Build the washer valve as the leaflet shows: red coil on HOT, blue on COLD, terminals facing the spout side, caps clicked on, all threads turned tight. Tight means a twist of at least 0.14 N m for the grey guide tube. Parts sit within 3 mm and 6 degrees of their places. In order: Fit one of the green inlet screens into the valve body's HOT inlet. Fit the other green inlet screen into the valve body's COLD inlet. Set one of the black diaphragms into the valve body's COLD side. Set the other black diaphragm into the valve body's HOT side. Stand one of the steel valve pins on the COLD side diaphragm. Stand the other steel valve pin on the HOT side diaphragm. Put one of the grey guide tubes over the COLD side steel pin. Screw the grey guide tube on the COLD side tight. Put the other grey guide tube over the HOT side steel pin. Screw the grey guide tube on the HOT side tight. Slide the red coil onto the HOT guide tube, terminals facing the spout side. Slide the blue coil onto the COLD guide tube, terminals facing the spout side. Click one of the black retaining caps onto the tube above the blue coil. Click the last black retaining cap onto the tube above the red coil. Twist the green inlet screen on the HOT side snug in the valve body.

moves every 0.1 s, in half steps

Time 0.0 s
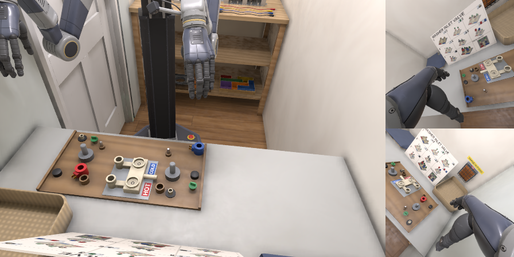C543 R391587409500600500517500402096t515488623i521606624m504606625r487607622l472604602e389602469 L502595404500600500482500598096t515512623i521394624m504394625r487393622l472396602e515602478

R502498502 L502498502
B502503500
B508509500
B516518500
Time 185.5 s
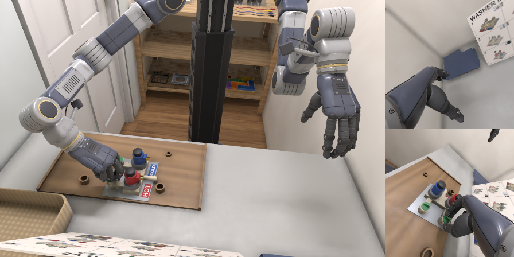C543 R446647364500600499599500487017t515531625i524563626m507565626r490540566l478539559e425597440 L574599358498600499485501599096t515512623i521394624m504394625r487393622l472396602e581608432

R502498504
R504498502e498492496
R508498501
R508496501
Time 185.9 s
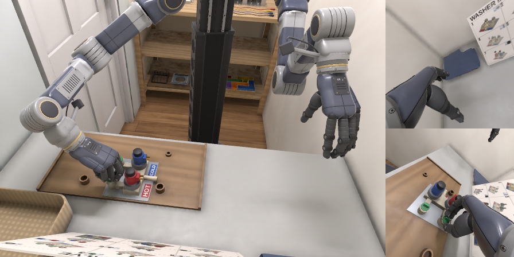C543 R447647364500600499599500487016t515531625i524563626m506563626r490540566l478539559e425597440 L574599358498600499485501599096t515512623i521394624m504394625r487393622l472396602e581608432

R508496501
hold
hold
hold
R500500502500494500500
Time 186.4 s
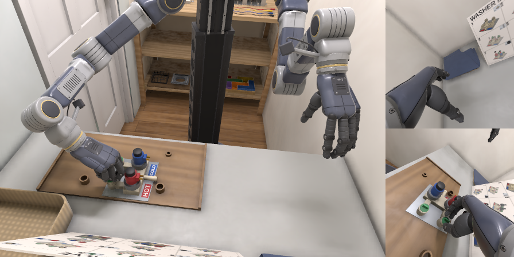C543 R447647363500600499599500487016t515531625i524563626m506563626r490540566l478539559e425597440 L574599358498600499485501599096t515512623i521394624m504394625r487393622l472396602e581608432

R500500502502490500500
R498500500
R496498502500498500500m500499500
R496498502
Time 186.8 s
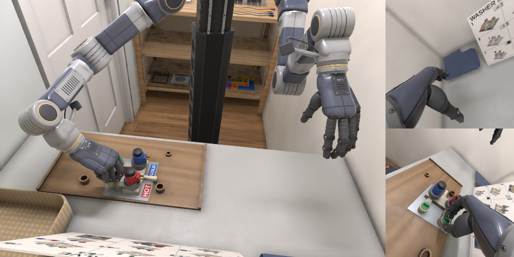C543 R447647363500600500600500491016t515531625i524563626m506563626r490540566l478539559e426596438 L574599358498600499485501599096t515512623i521394624m504394625r487393622l472396602e581608432

R496498502
hold
hold
R504498502
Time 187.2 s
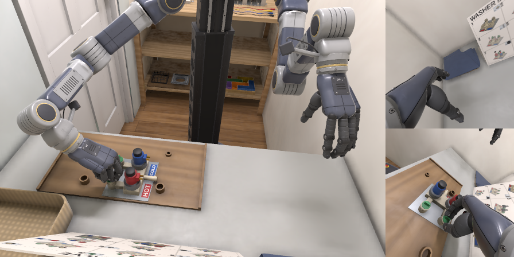C543 R446647363500600500600500491016t515531625i524563626m506562626r490540566l478539559e425596437 L574599358498600498485501599096t515512623i521394624m504394625r487393622l472396602e581608432

R506498503
R508496503
R508496501
R506496501
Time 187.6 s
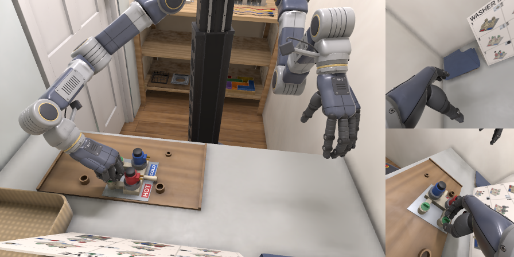C543 R447647363500600500600500491016t515531625i524563626m506562626r490540566l478539559e426596438 L574599358498600499485501599096t515512623i521394624m504394625r487393622l472396602e581608432

hold
Rm500501500
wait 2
R498498502
R494500503
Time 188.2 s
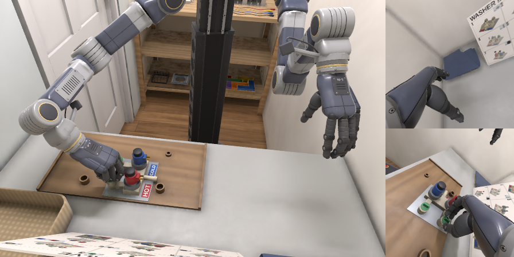C543 R447647363500600500600500491016t515531625i524563626m506562626r490540566l478539559e426596438 L574599358498600499485501599096t515512623i521394624m504394625r487393622l472396602e581608432

R494500503
R494500503
R496498502
R498498504
